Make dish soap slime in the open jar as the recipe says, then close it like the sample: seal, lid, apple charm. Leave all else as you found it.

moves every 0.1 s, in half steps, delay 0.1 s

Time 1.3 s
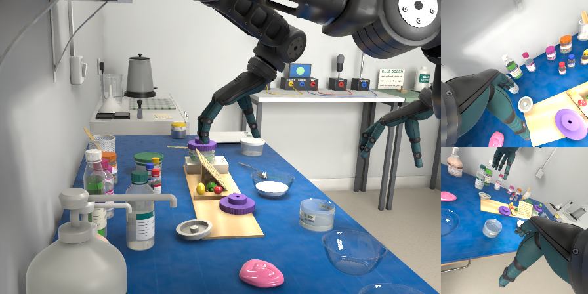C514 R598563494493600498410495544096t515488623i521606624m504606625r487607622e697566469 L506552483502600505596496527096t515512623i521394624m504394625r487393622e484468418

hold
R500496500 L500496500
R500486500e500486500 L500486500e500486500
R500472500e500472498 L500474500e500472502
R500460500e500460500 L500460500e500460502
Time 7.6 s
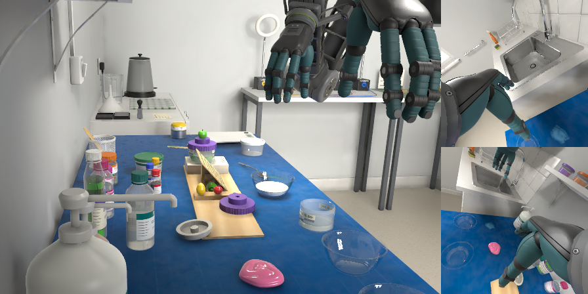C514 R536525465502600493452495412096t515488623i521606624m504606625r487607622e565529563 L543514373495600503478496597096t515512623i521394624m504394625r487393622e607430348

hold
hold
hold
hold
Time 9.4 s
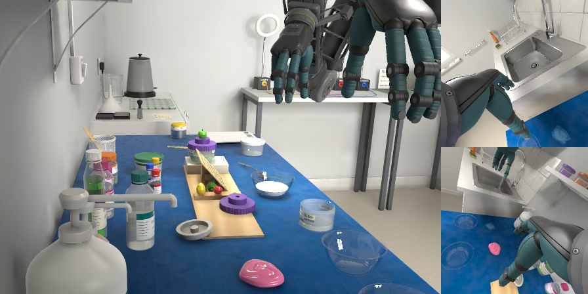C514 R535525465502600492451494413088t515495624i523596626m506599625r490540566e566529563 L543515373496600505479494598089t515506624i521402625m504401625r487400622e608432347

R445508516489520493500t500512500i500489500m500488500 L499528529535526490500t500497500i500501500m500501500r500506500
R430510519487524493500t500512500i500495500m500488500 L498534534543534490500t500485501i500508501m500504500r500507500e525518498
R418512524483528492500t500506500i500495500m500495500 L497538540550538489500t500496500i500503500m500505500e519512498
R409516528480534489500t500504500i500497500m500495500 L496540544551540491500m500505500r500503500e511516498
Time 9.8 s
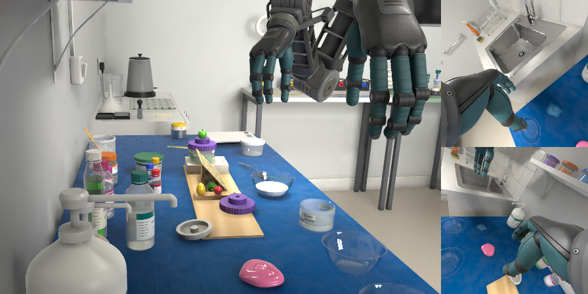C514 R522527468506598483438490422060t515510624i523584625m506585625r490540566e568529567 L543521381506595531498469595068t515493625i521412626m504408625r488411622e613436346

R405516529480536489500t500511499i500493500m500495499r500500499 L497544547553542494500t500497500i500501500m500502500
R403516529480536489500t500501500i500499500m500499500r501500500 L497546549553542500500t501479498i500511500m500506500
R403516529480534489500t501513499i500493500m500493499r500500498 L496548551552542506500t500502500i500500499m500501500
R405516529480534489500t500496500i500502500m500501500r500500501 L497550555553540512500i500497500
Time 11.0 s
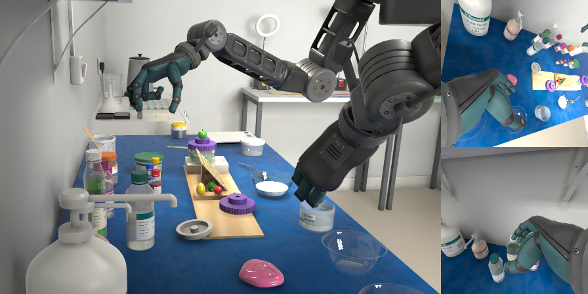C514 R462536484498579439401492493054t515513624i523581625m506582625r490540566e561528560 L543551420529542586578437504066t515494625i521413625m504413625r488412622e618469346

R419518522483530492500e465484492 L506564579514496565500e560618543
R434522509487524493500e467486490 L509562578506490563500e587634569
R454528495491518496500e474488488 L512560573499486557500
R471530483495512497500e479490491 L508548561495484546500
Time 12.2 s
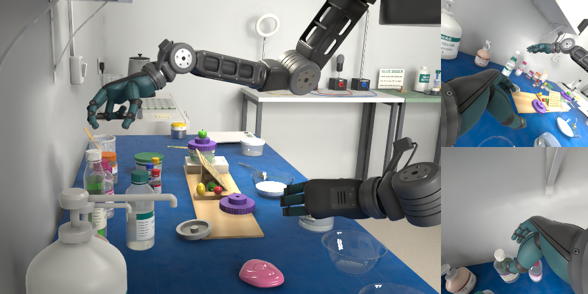C514 R443545483488571430401500516054t515513624i523581625m506582625r490540566e552523557 L544571445490544589599500512066t515494625i521413625m504413625r488412622e646507376

R483526467e472482498 L500500500
R479536456e463476489
R480542454e463474483
R485542458e471482475
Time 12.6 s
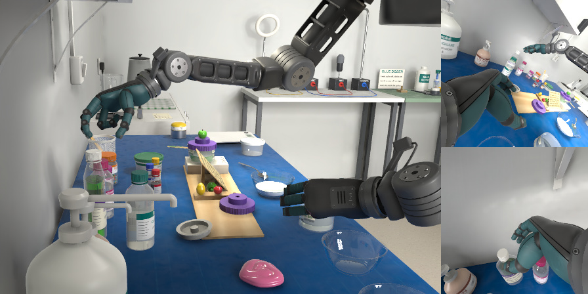C514 R439552475489571431401500516054t515513624i523581625m506582625r490540566e545519555 L544571446490544589599500512066t515494625i521413625m504413625r488412622e646507376

R492534465e484490472
R496526474
R498516483
hold
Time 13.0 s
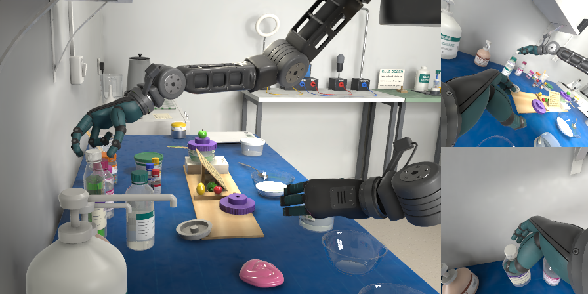C514 R438558469489571430401500516054t515513624i523581625m506582625r490540566e542517550 L544571445490544589599500512066t515494625i521413625m504413625r488412622e646507376

hold
hold
Rt500506500i500495500m500496500
hold
Rt500506500i500495500m500496500
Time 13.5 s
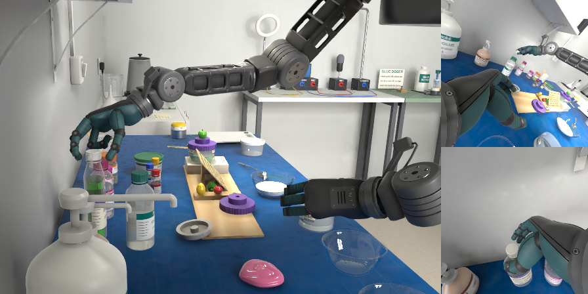C514 R437559468489571430401500516049t515515624i523579625m506580625r490540566e542517549 L544571445490544589599500512066t515494625i521413625m504413625r488412622e646507376

Rt500504500i500495500m500496500
Rt500503500i500495500m500496500
Rt500503500i500495500m500496500
Rt500503500i500495500m500496500
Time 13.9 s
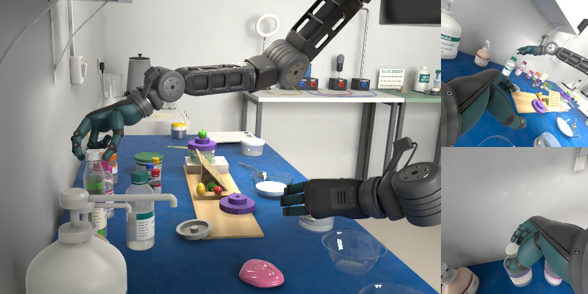C514 R437559468489571431401500516038t515520624i523572625m506575625r490540566e542517549 L544571445490544589599500512066t515494625i521413625m504413625r488412622e646507376

Rt500504500i500495500m500496500
Rt500504500i500495500m500496500
Rt500504500i500495500m500496500
Rt500504500i500495500m500496500
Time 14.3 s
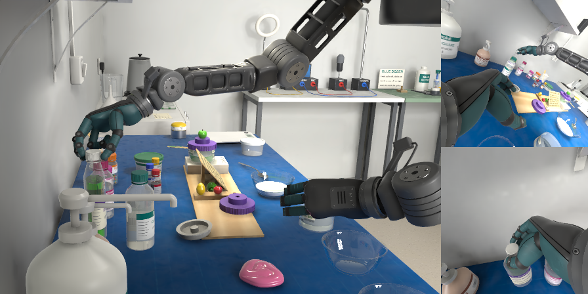C514 R437559468489571431401500516029t515524624i523567626m506570625r490540566e542517549 L544571445490544589599500512066t515494625i521413625m504413625r488412622e646507376

Rt500499500i500499500m500496501
Rm500496501
Rt500502500i500498499m501500500
Rt500511498i500494499m500498499r500500499
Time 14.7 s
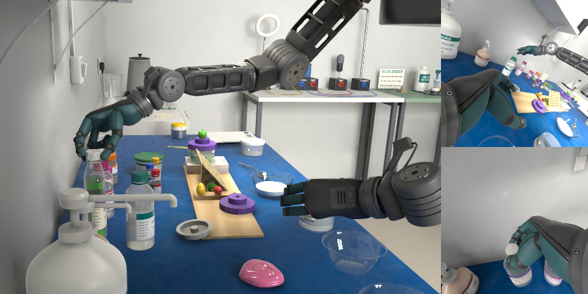C514 R437559468489571431401500516027t515523625i524566626m506566626r490540566e542517549 L544571446490544589599500511066t515494625i521413625m504413625r488412622e646507376

Rt501519495i499491497m500495497r500500497
Rt502520494i498489497m499492496
Rr500500497
Rt502519495i498488497m500491497r500500497
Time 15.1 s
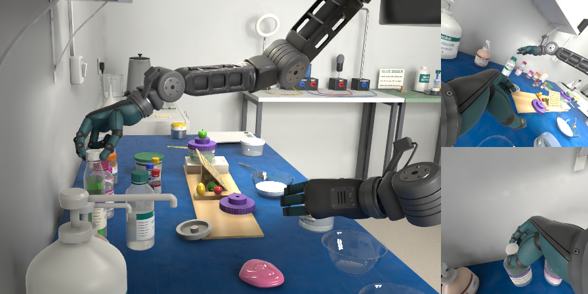C514 R437559468489571431401500516023t515527624i524565626m506566625r490540563e542517549 L544571445490544589599500512066t515494625i521413625m504413625r488412622e646507376

hold
Rt502520494r500500497
Rt502521494
Ri498488496r500501497
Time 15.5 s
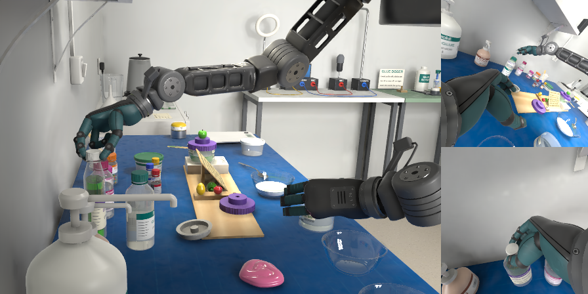C514 R437559468489571431401500516023t515526624i524564626m506565625r490540560e542517549 L544571445490544589599500512066t515494625i521413625m504413625r488412622e646507376

R502490500t502522494
R505472503
R520456511498502501500t503522493r500501498
R546450523498504501500
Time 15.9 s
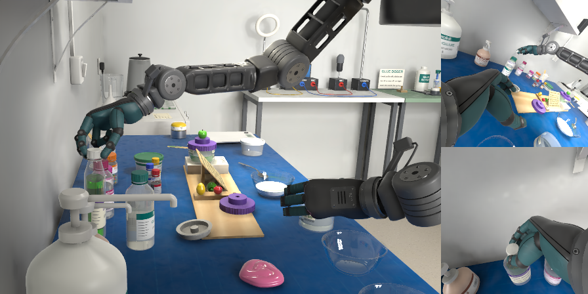C514 R438555469488571431401500517023t514526624i523564626m506566625r490541558e544518552 L544571445490544589599500511066t515494625i521413625m504413625r488412622e646507376

R578458535500506500500
R601460544500508498500i499488496m499490496r500501499
R613464545500510500500e590536562
R620466540500510500500e596530557
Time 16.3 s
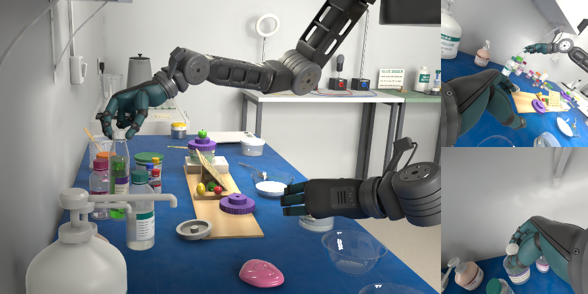C514 R455547477485571431402500522023t514527624i524564626m506566625r490542556e560526563 L544571445490544589599500511066t515494625i521413625m504413625r488412622e646507376

R624472531500510500500e600524546
R628480522500510500500e605520535
R630488514498510500500
R632494506498510500500
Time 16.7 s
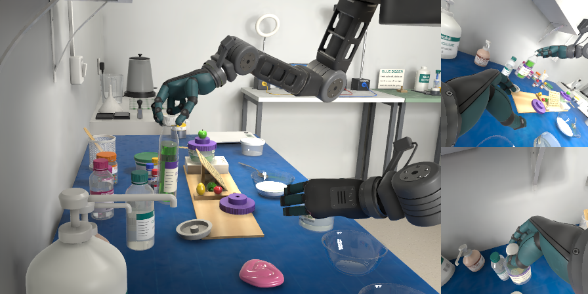C514 R481542483479571433405500530023t514527624i524564626m505566625r490543555e582531571 L544571445490544589599500511066t515494625i521413625m504413625r488412622e646507376

R634502496500510500500e618504505
R635508486500510500500e620496497
R631514477500510500500t505522493e620490489
R629522468500510500500e618482480
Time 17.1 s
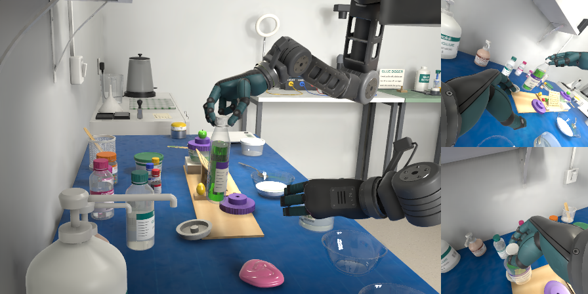C514 R508542483473571435407500538023t514527624i524564626m505566625r490543555e607531571 L544571445490544589599500511066t515494625i521413625m504413625r488412622e646507376

R622528461500508500500e612474477
R617530455498508500500e602468475
R602534460498508500500e581470478
R580540467500506500500e538482496
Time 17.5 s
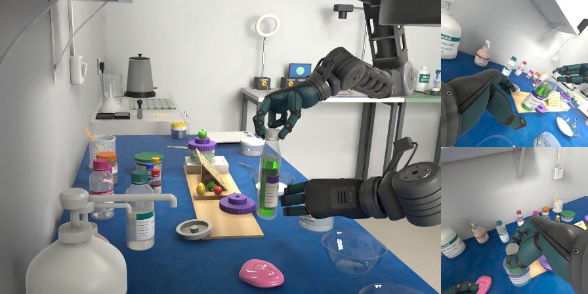C514 R530548476469571436410500543023t516526624i524564626m505565625r490543555e625526567 L544571445490544589599500511066t515494625i521413625m504413625r488412622e646507376

R550540479e502496509
R520536492500502500500e491502510
R504526501
hold
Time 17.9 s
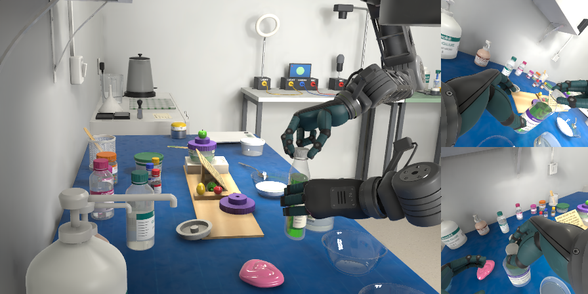C514 R542557471467571437412500547023t516526624i524564626m505565625r490543555e629524567 L544571446490544589599500512066t515494625i521413625m504413625r488412622e646507376

R500502500
Rt502522493i498487496m501492497
hold
R500500500
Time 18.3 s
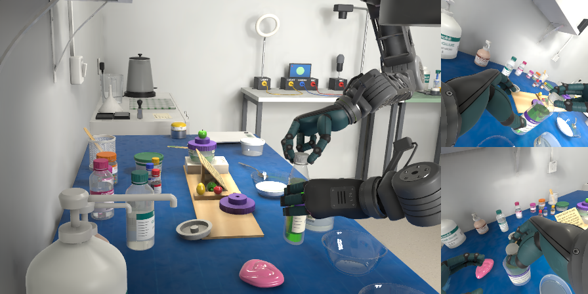C514 R542558471467571437412500547023t516526624i524564626m506565625r490543555e629524567 L544571445490544589599500512066t515494625i521413625m504413625r488412622e646507376

R500502500
R500504500
R500506502
R500506502
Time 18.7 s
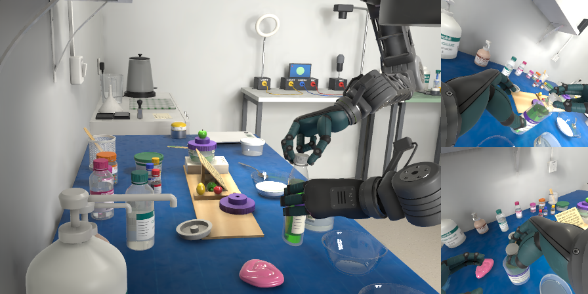C514 R542558471467571437412500547023t515527624i525564626m507566625r490543555e629524567 L544571445490544589599500512066t515494625i521413625m504413625r488412622e646507376

R500506500
R500506500
R500498500
hold
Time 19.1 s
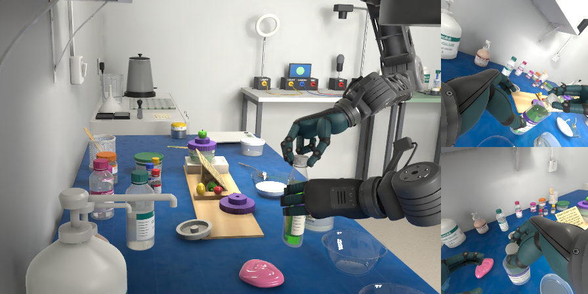C514 R542559471467570437412500547023t516527624i525564626m507565625r490543555e629524567 L544571445490544589599500512066t515494625i521413625m504413625r488412622e646507376

hold
hold
hold
hold
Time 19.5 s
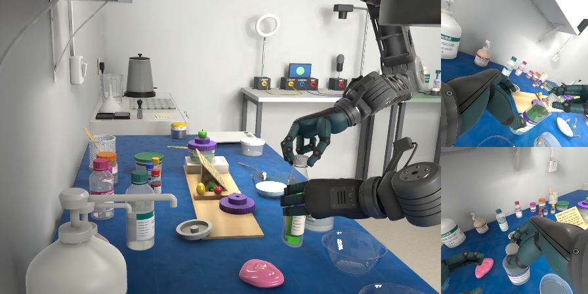C514 R542559471467571437412500547023t516527624i525564626m507565625r490543555e629524567 L544571445490544589599500512066t515494625i521413625m504413625r488412622e646507376

R500500500t502519495i497489497m499492498
Rt501508498i499495499m500497499
Rt500499500i500501500m500501500
Rt500497500i501503500m501503500
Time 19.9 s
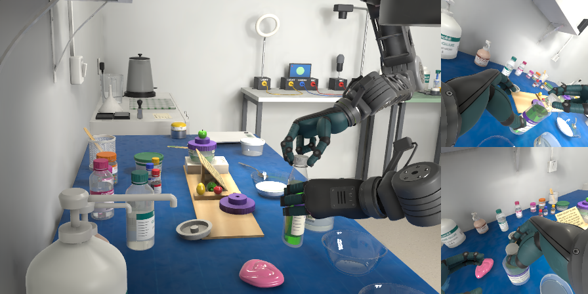C514 R542559471467571437412500547025t516525624i524565626m507566625r490543555e629524567 L544571445490544589599500511066t515494625i521413625m504413625r488412622e646507376

Rt500496500i500505500m500505500
Rt500487500i500516499m500514500r500499504
Rt499489500i499513499m500511500r500499505
Rt499494500m500507500r500499505
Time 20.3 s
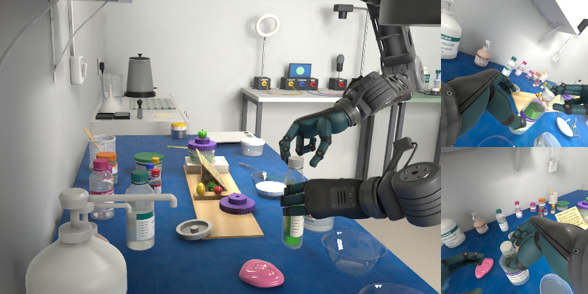C514 R542559471467571437412500547048t516515625i524578625m507578625r490542559e629524567 L544571445490544589599500511066t515494625i521413625m504413625r488412622e646507376

Ri499501500r500499506
Rr500499505
Rr500499504
hold
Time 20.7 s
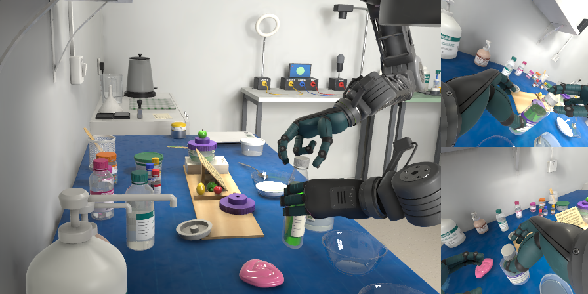C514 R542559471467571437412500547050t515514625i524579625m507579625r490541565e629524567 L544571445490544589599500512066t515494625i521413625m504413625r488412622e646507376

hold
Rr500500501
hold
hold
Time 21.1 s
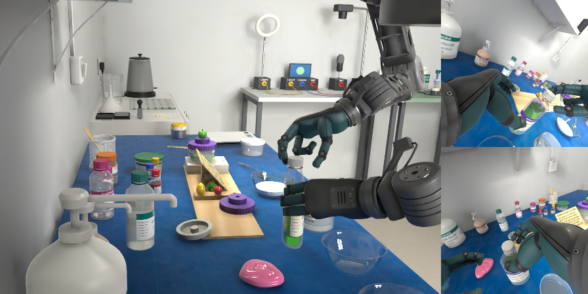C514 R542559471467571437412500547050t515514625i524579625m507579625r490540566e629524567 L544571445490544589599500512066t515494625i521413625m504413625r488412622e646507376

hold
hold
hold
hold
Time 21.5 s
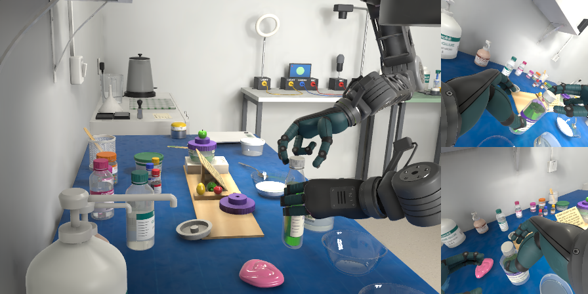C514 R542559471467571437412500547050t515514625i524579625m507579625r490540566e629524567 L544571445490544589599500512066t515494625i521413625m504413625r488412622e646507376

hold
hold
hold
hold
